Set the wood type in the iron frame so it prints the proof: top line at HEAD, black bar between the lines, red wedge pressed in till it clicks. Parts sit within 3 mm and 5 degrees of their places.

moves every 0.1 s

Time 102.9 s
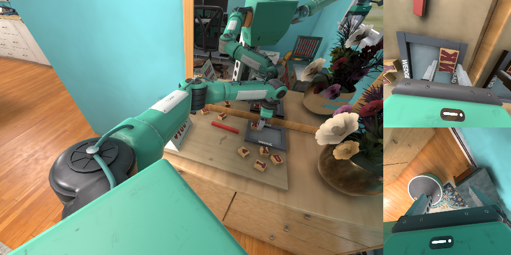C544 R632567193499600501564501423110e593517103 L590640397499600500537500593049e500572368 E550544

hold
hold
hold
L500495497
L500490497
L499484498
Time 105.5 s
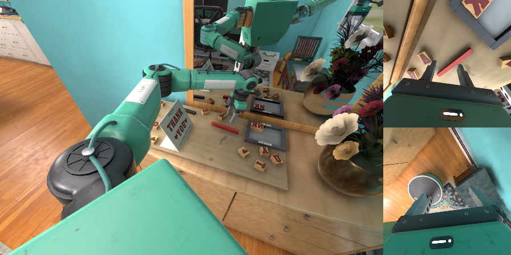C544 R632567193499600501564501423110e594517103 L550631405483598504500504400054e469564376 E550544

L489500526501546502500
L491500525502542502500e500500500
L493501523502538501500e500500500
L495503519502531501500e502501500
L496505514501523501500
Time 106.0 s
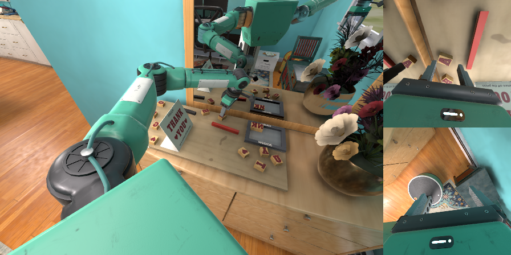C544 R632567193499600501564501423110e594517103 L546632418488598517434505425054e464562377 E550544

L498504508501514501500
L498503504501508500500
L499502500501504500500
hold
L500500498
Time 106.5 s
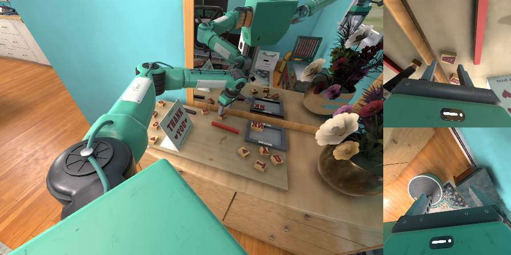C545 R632567193499600501564501423110e594517103 L545634421489597520423505436054e463562376 E550544

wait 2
L499501498
L499504497
L500508497
L500512497
L500513498
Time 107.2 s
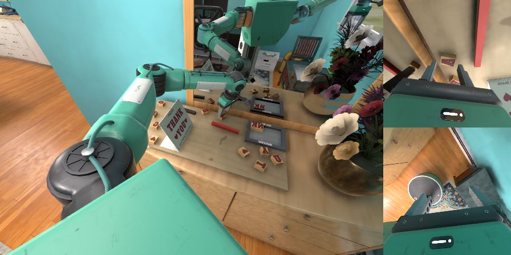C545 R632567193499600501564501423110e594517103 L546637421490597520423505436054e463564376 E550544

L499512498
L500508498
L500504498
hold
hold
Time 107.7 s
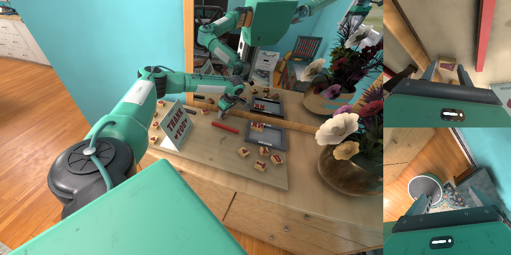C545 R632567193499600501564501423110e594517103 L545641421490597520423505436054e464565376 E550544

L499500498500500500479
hold
hold
hold
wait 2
L500494499
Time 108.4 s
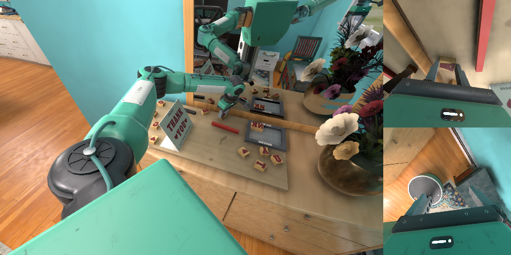C545 R632567193499600501564501423110e594517103 L545641421489597520423505436041e464565376 E550544

L500487498
L501479497
L502475495
L507477487500497500500
L514483477499494500500
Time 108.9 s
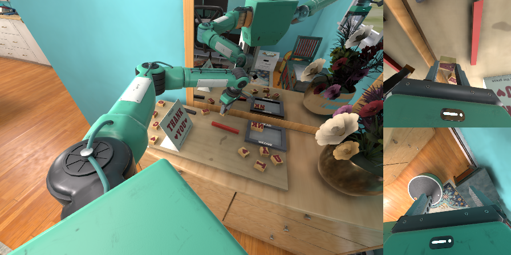C545 R632567193499600501564501423110e594517103 L548630418489597520425505434041e463562376 E550544

L526491465499491501500e530501499
L534497458499489501500e539501498
L541500458500487501500
L546500461500486500500
L551500469499486500500
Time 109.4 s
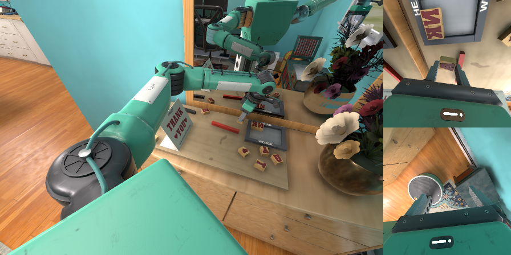C544 R632566193499600501564501423110e593517103 L568628398485598516442504419041e480561375 E550544

L554500478499486500500
L554500486500487500500
L550502492500489500500
L541503495500491500500
L530505497501493500500e546506473
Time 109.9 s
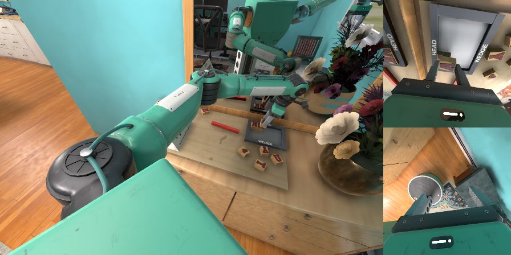C544 R632566193499600501564501423110e593517103 L593629393481598511460502408041e510564365 E550544

L518504499501496499500
L510503499500498499500
L504503499
hold
L500499497501500500500
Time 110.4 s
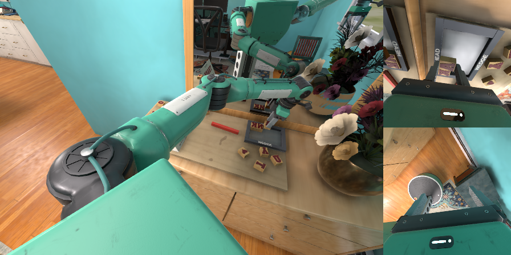C544 R632568193499600501564501423110e593517103 L598632393481598510463502407041e517565360 E550544

L499499497
hold
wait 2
L500500498501500500500
L500502498502500499500
L500505498502500499500
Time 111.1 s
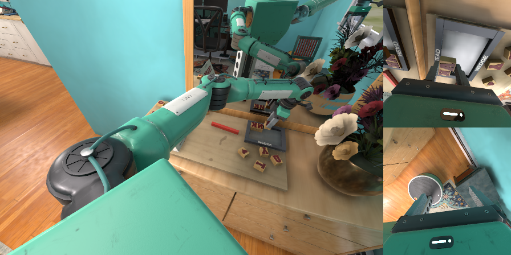C544 R632568193499600501564501423110e593517103 L598632393481598512463504407041e517565360 E550544

L499509498
L499512498
L499513499
L498512499
L498509499
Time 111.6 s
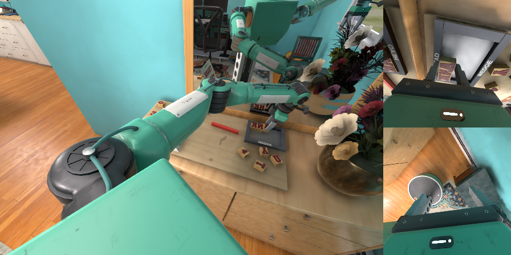C544 R632568193499600501564501423110e593517103 L598638393482597513463505407041e518569359 E550544

L498506500
L498503499
L498501499
hold
hold
L499500499501500500510
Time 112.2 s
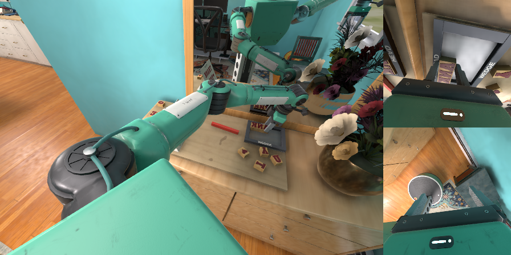C544 R632568193499600501564501423110e593517103 L598640394482598513463505407041e518570359 E550544

L499500499501500500507
hold
hold
hold
hold
L498495497
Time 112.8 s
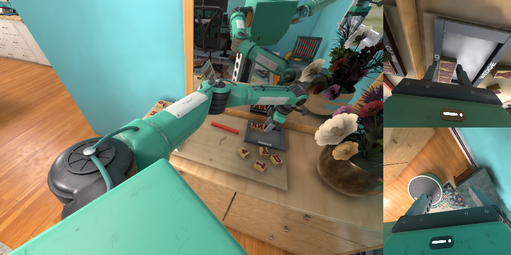C544 R632568193499600501564501423110e593517103 L598640394482597513462506407048e518570359 E550544

L498490498
L498485498
L496483498500501500506
L485484501500504501500
L472488506500507501500e479496513
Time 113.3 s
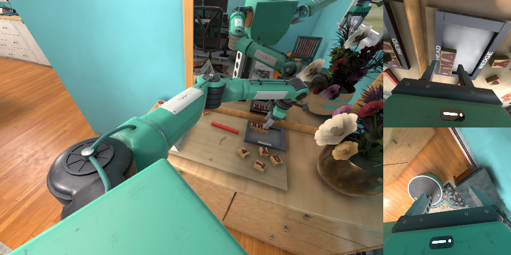C544 R632568193499600501564501423110e593517103 L593632395482597514459506409054e513566362 E550544

L457494512500512502500e464496519
L444497516500516503500e454497522
L437500519500518504500
L436500521500519504500
L437500525501519503500
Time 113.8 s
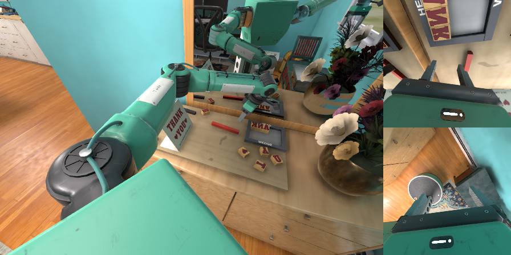C545 R632567193499600501564501423110e593517103 L564631406482596521433503426054e485562374 E550544

L438500528501519503500
L439500531501519504500e451497504
L440500533501519504500
L448500532502517503500
L454503530502515502500
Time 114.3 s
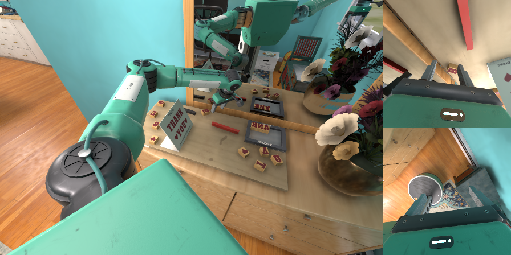C545 R632567193499600501564501423110e594517103 L534631424485595529412500452054e456560376 E550544

L463504526502513502500
L472505519501510501500
L483504511501506501500
L490503505501503501500
L496502501
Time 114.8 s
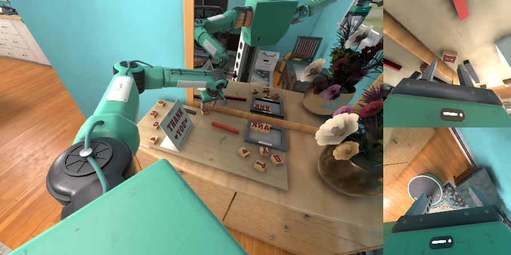C545 R632567193499600501564501423110e594517103 L523633432487594532407499464054e445560375 E550544

hold
hold
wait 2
L499501498500501500500
L498504498
L497508498
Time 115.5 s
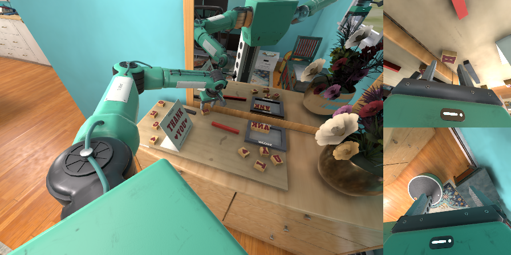C545 R632567193499600501564501423110e594517103 L523635432487594532406499465054e445561375 E550544

L497512498e509505501
L498513498e512504502
L500511498e513506502
L500508498
L500504498
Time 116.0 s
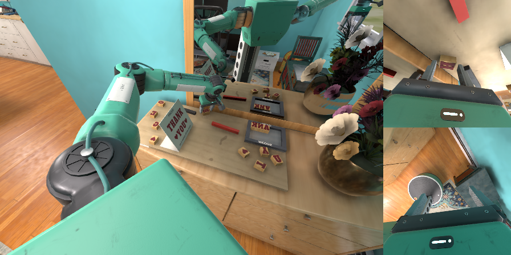C545 R632567193499600501564501423110e594517103 L522640432487594532406499465054e445561375 E550544

L500501499
hold
L500500498500501500479
hold
hold
hold
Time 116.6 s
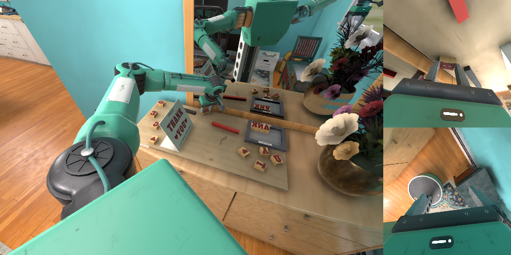C545 R632567193499600501564501423110e594517103 L522641432487594532406499466041e445562375 E550544

hold
hold
L500493498500500500490
L500486498
L500479497500499500500
L500476495500497500500
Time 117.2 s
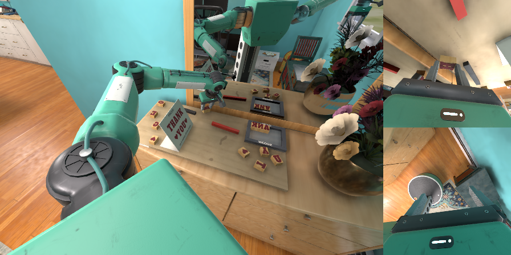C545 R632567193499600501564501423110e594517103 L522634432487594532406499465041e444560375 E550544

L502478487500490500500
L505483477500482500500
L509491463500471501500
L512498453500463501500
L515501448500457501500e533505504
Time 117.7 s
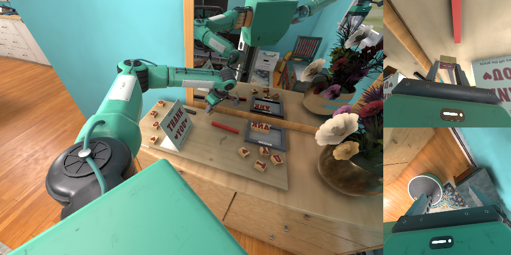C545 R632567193499600501564501423110e594517103 L526629415474594523433500426041e449559376 E550544

L516501447500454500500
L518499450499454500500
L519500453499454501500
L522500456499453501500
L524500460500453500500e525511499
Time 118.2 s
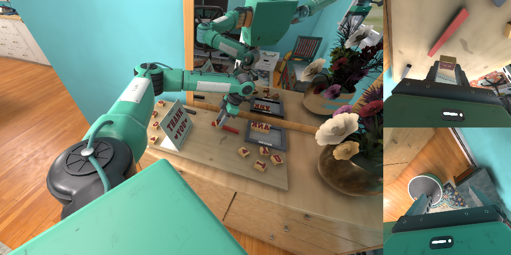C545 R632567193499600501564501423110e594517103 L536629391465594497510500401041e462563376 E550544

L525500466500453500500e523508499
L527500470500453500500
L531500476500453500500
L533499481500454500500
L536500486500453500500e520508498
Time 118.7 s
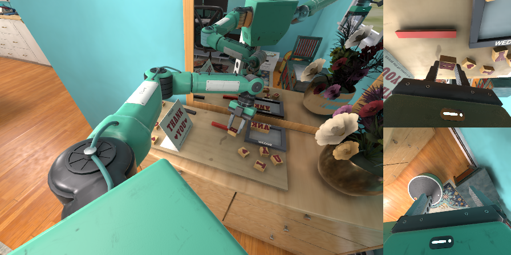C545 R632567193499600501564501423110e594517103 L552629378479594472582501443041e470566376 E550544

L537500491501453500500
L540499497501454500500
L542499501500454500500
L545500506500453500500
L547500510501454500500e526504495
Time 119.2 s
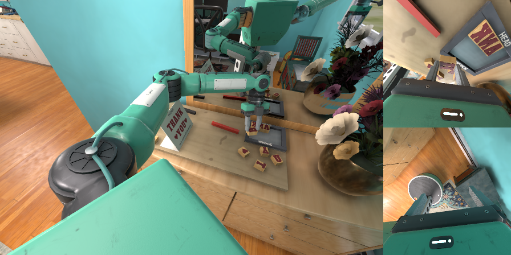C545 R632567193499600501564501423110e593517103 L575628379507594466597502524041e478568375 E550544

L548500513501454500500
L549499516501454500500
L547500517501457500500
L542501516502462500500
L534503514502469499500
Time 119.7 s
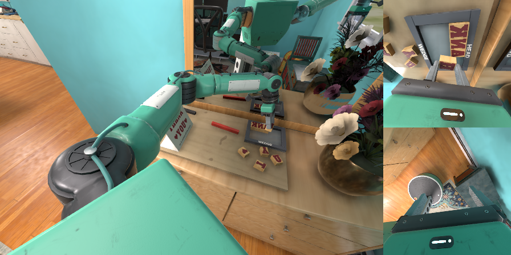C545 R632567193499600501564501423110e593517103 L599629387528594481554501584041e491568372 E550544

L525505510501477499500e527503491
L515505506501486500500
L509502503501492500500
L503501501501496500500
hold
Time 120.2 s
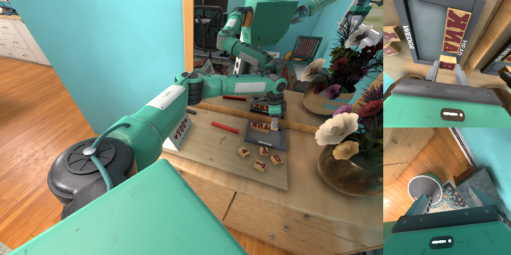C544 R632567193499600501564501423110e593517103 L605631391531594488536500593041e497568370 E550544

L499500498
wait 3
L500501498
L500503498
L500507498
L500510498
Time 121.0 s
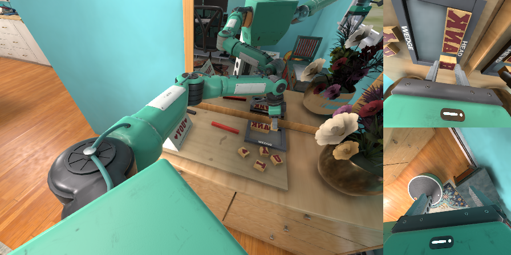C544 R632567193499600501564501423110e593517103 L605632391531594488537500593041e497569370 E550544

L500512498
L499512498
L499511500500500500500
L498509501
L498507500
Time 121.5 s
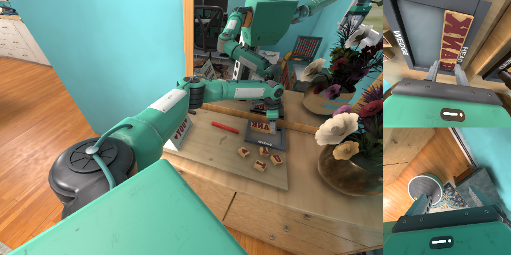C544 R632567193499600501564501423110e593517103 L605639391531594487537501593041e498572369 E550544

L498504500
hold
hold
hold
L499500499500500500510
L499500499500500500508
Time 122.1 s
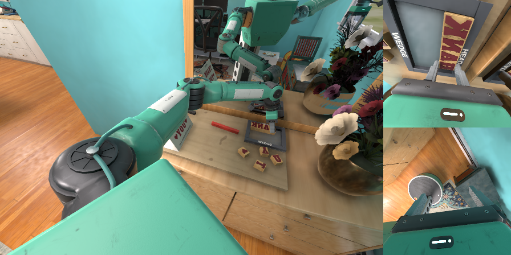C544 R632567193499600501564501423110e593517103 L605640391531594487537501593041e498572369 E550544

hold
hold
hold
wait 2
L499496498
L499491498
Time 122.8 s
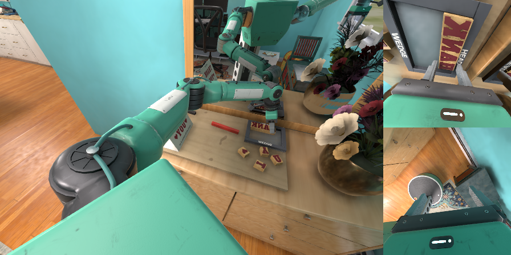C545 R632567193499600501564501423110e593517103 L605639391531594487537501593049e498572369 E550544

L499486498
L498484496501502501505
L492486490501509502500
L485490483501517503500
L477494475503527504500e497499501
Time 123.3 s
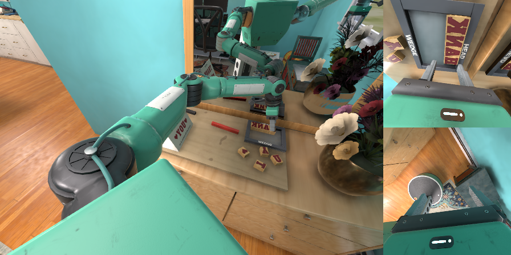C544 R632567193499600501564501423110e593517103 L602633388527595484548501588054e495569370 E550544

L471497468504536505500e496496502
L468500463505541506500
L468501460506543505500
L471501457507544504500
L473501455508544503500
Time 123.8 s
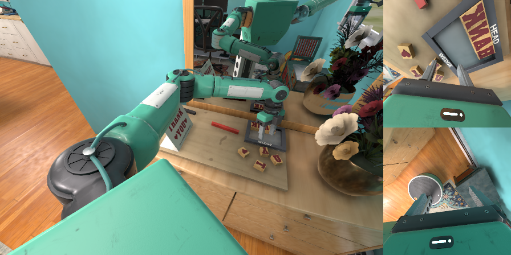C544 R632567193499600501564501423110e593517103 L586632370506598483594500534054e489567373 E550544

L476500453508544502500e498496501
L478500453508543501500
L482501456507540499500
L486503459506536498500
L489505467504528499500
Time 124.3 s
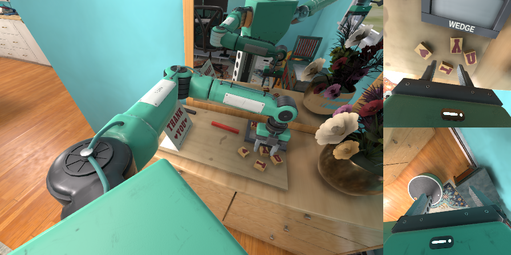C544 R632567193499600501564501423110e593517103 L576632348498600496592500461054e487564374 E550544

L492506474503522499500
L495505483502514499500
L497504489501508499500
hold
L500501497500501500500e499501500
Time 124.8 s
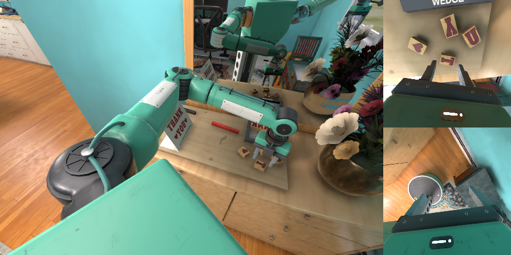C544 R632567193499600501564501423110e593517103 L573634340499600500580501440054e488565373 E550544

L500501498
hold
hold
hold
L500501500
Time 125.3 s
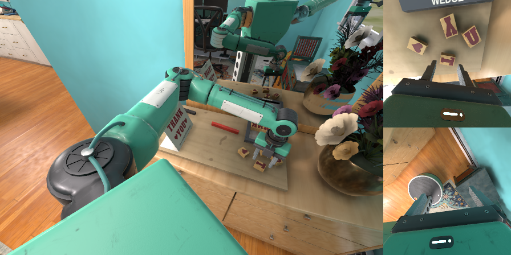C544 R632567193499600501564501423110e594517103 L574635340499600500580501440054e488565373 E550544

L501504500
L502509500
L502513500500501500500
L501515500
L500513499
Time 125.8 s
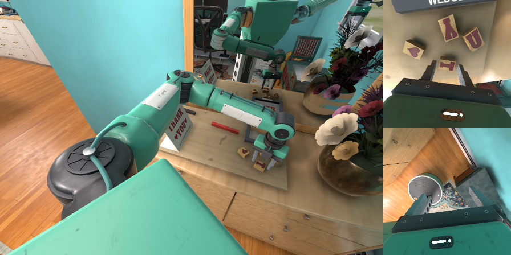C544 R632567193499600501564501423110e593517103 L574640341499600500579501439054e489567373 E550544

L500509498
hold
L500502498
L499501499500500500479
hold
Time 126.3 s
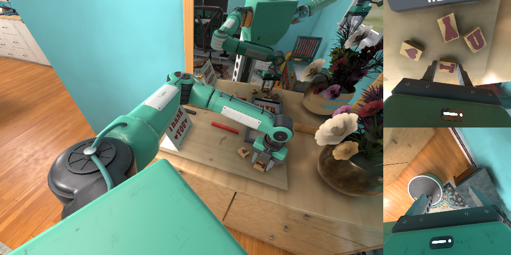C544 R632567193499600501564501423110e593517103 L574642341499600500579500439042e489569373 E550544

hold
L500500498
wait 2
L500494498
L500487498
L500479499501499500500
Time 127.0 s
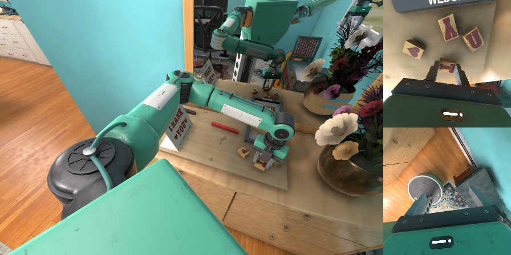C544 R632567193499600501564501423110e593517103 L574639341499600500579500439041e488568373 E550544

L501475501501497500500e501488501
L506477507500491500500
L510483516500483500500
L512492529500473501500
L512497541500465500500
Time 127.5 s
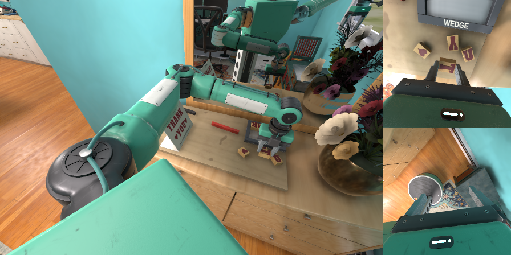C544 R632567193499600501564501423110e593517103 L579630350499600500594501467041e489562373 E550544

L509500550501459500500
L507500555501457500500e499502500
L509500555501457500500
L513499551501457500500
L522500544501457500500
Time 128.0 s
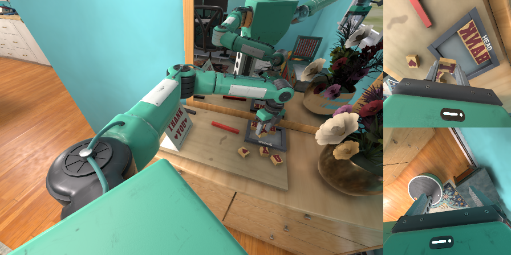C544 R632567193499600501564501423110e593517103 L584629379499600499590502544041e490562373 E550544

L533500535502458500500
L542501523502461500500e553506478
L547501511502465500500e561505471
L544503503501472499500e560508468
L537505498501479499500
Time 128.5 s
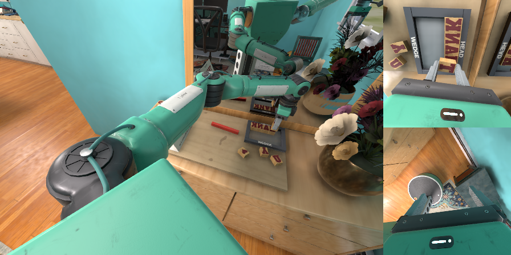C544 R632568193499600501564501423110e593517103 L606631388499600499546501589041e513564363 E550544

L525505496501487499500
L515504495501493500500
L506502496501497500500
hold
hold
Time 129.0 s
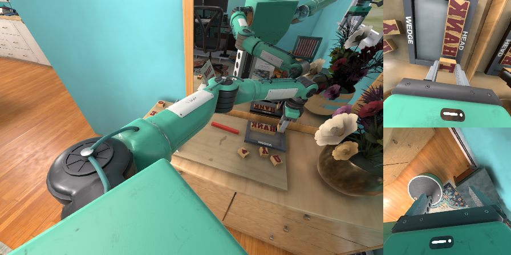C544 R632568193499600501564501423110e593517103 L612633388499600500537500593041e523566356 E550544

L499500497500500500500
hold
hold
hold
L498499497
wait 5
L498501498
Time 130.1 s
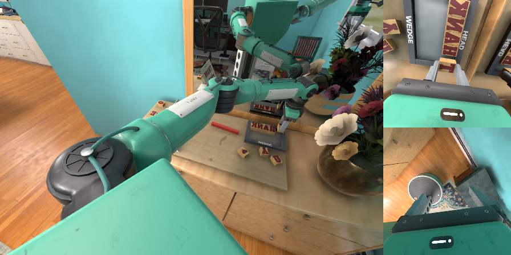C544 R632568193499600501564501423110e593517103 L612633388499600500537500593041e523566356 E550544

L498502498501499500500
L498504498
L498506498
L497507498
L497506498501500499500
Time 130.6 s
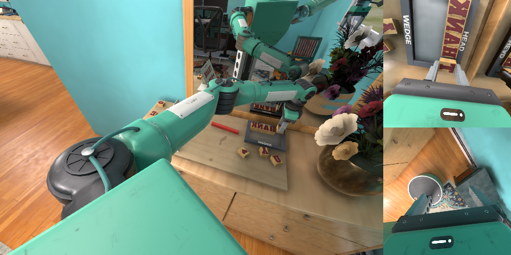C544 R632568193499600501564501423110e593517103 L612636388499600501536500593041e523567356 E550544

L496504498
L497503498
L498504498
L498506498
L498507498
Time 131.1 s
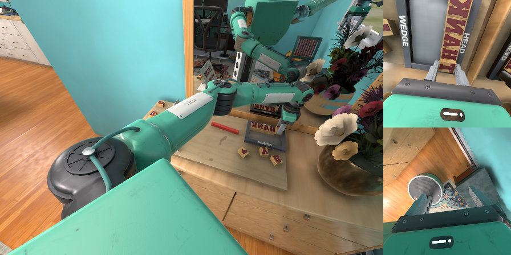C544 R632568193499600501564501423110e593517103 L611639388500600501536499593041e522569357 E550544

L499507499
L499505499
L499503499
hold
hold
